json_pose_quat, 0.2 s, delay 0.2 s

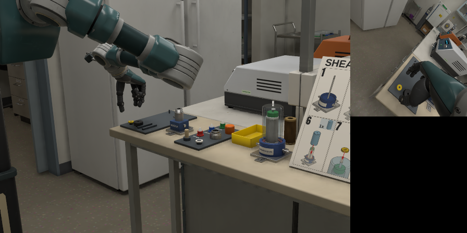R 412 62 75, 0 1 -100, 98 21 0, 62, tips 15 8 124, 24 85 125, 7 85 125, -10 41 66, -22 39 59. Base. Camera -475 -1179 462, 63 72 -27, 74 -67 -4
{"arm": {"position": [0.412, 0.062, 0.075], "rotation": [0.004, -0.630, -0.777, -0.005], "gripper": 0.062, "thumb": [0.015, 0.008, 0.124], "index": [0.024, 0.085, 0.125], "middle": [0.007, 0.085, 0.125], "ring": [-0.010, 0.041, 0.066], "little": [-0.022, 0.039, 0.059]}, "base": [0.000, 0.000, 0.000]}

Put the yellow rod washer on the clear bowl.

{"arm": {"position": [0.412, 0.062, 0.059], "gripper": 0.044, "thumb": [0.015, 0.019, 0.124], "index": [0.024, 0.074, 0.125], "middle": [0.007, 0.074, 0.125], "little": [-0.021, 0.039, 0.059]}}
